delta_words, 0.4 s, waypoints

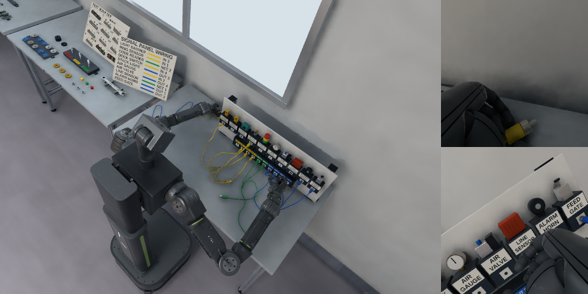R 424 1180 736, -22 26 94, 97 -1 23, 14, tips 14 21 91, 14 59 92, 5 36 63, -8 34 55, -18 32 50. L 171 1391 1336, 59 81 3, -2 5 -100, 12, tips 15 -22 90, 14 -57 91, 6 -37 62, -8 -34 55, -18 -33 50. Base. Camera 1390, 10 79 60, 99 -13 0

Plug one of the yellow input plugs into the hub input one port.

R right 1 away 1 tipaway 0 open 1t500500500i500500500m500500500r500500500l500500499 L right 1 down 4 tipaway 0 close 8t500496501i501509500m500500501r499500500l500500500
